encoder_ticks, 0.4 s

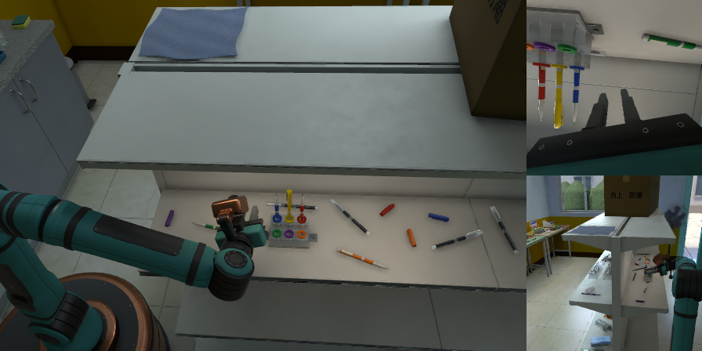R joints 29 2 104 71 88 -125, 686 -107 107, 40 86 -32, -90 31 -30, 24. Base. Camera 566 -706 923, 18 64 -74, 95 -31 -4
2379,2076,3228,2854,3052,622,24,0,0,2048

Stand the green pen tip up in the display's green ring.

2290,1980,3265,2516,2896,515,24,0,0,2048
